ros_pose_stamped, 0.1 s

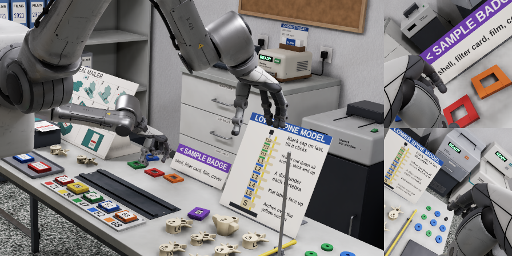R 487 -427 401, 0 0 -100, 100 0 0, 104, tips 9 -10 133, 25 112 135, 7 113 135, -11 113 131. L 757 276 40, 1 0 -100, -100 -1 -1, 35, tips 14 -16 125, 16 -86 126, 7 -47 80, -11 -43 71. Base. Camera -470 -1332 782, 62 73 -29, 77 -64 5
right_pose: {position: {x: 0.4868, y: -0.4269, z: 0.4006}, orientation: {x: -0.707, y: -0.707, z: 0.000, w: 0.002}}
right_gripper: {position: 0.1037}
right_thumb: {thumb_x: 0.0088, thumb_y: -0.0099, thumb_z: 0.1331}
right_index: {index_x: 0.0249, index_y: 0.1122, index_z: 0.1349}
right_middle: {middle_x: 0.0065, middle_y: 0.1127, middle_z: 0.1353}
right_ring: {ring_x: -0.0114, ring_y: 0.1131, ring_z: 0.1313}
left_pose: {position: {x: 0.7573, y: 0.2763, z: 0.0396}, orientation: {x: -0.711, y: 0.703, z: -0.004, w: 0.001}}
left_gripper: {position: 0.0349}
left_thumb: {thumb_x: 0.0137, thumb_y: -0.0156, thumb_z: 0.1247}
left_index: {index_x: 0.0164, index_y: -0.0859, index_z: 0.1263}
left_middle: {middle_x: 0.0066, middle_y: -0.0474, middle_z: 0.0804}
left_ring: {ring_x: -0.0108, ring_y: -0.0432, ring_z: 0.0711}
base: {forward: 0.0000, left: 0.0000, turn_left: 0.000}

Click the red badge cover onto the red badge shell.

right_pose: {position: {x: 0.4867, y: -0.4267, z: 0.4007}, orientation: {x: -0.707, y: -0.707, z: 0.000, w: 0.002}}
left_pose: {position: {x: 0.7573, y: 0.2762, z: 0.0246}, orientation: {x: -0.711, y: 0.703, z: 0.001, w: -0.001}}
left_gripper: {position: 0.0352}
left_thumb: {thumb_x: 0.0142, thumb_y: -0.0155, thumb_z: 0.1248}
left_index: {index_x: 0.0161, index_y: -0.0856, index_z: 0.1267}
left_middle: {middle_x: 0.0067, middle_y: -0.0474, middle_z: 0.0805}
left_ring: {ring_x: -0.0108, ring_y: -0.0433, ring_z: 0.0708}
base: {forward: -0.0001, left: 0.0000, turn_left: 0.000}
